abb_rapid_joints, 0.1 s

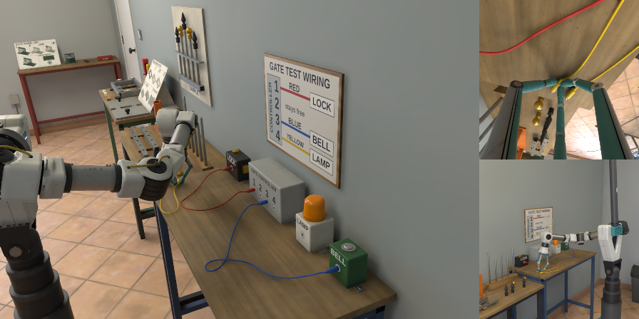R joints 75 -8 -71 67 -114 85 76, 509 298 12, 3 27 -96, -99 13 0, 6, tips 0 -12 199, 6 6 197, -5 7 197. Torso joints 290. Base. Camera 390 -1188 720, 23 89 -39, 96 -27 -7
MoveAbsJ [74.5,-7.7,-70.9,67.0,-113.9,85.4,76.2], vmax, fine, tool0;
g_MoveTo 6.2;
Set_thumb [0.0,-12.1,198.9];
Set_index [5.8,5.7,197.3];
Set_middle [-4.6,6.9,197.4];
Set_torso [290.3];
Set_base [0.0,0.0,0.0];

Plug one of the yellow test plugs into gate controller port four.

MoveAbsJ [75.5,-7.8,-70.4,67.4,-113.2,86.3,76.5], vmax, fine, tool0;
g_MoveTo 5.8;
Set_thumb [0.0,5.8,192.1];
Set_index [-10.3,-6.9,188.8];
Set_middle [5.9,-7.7,191.3];
Set_base [0.2,-0.1,0.0];
